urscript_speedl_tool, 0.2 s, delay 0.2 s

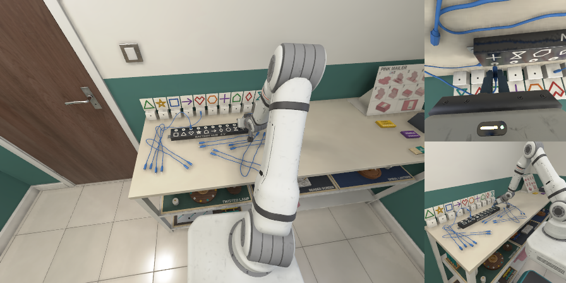R 181 624 686, -10 64 76, -99 0 -13, 10. Base. Camera 687, 0 76 65, 100 0 0

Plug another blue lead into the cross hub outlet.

speedl(in_tool([0.031, -0.005, 0.026, 0.02, 0.07, -0.03]), a=5)
rq_move(255)
set_base([0.000, 0.000, 0.00])
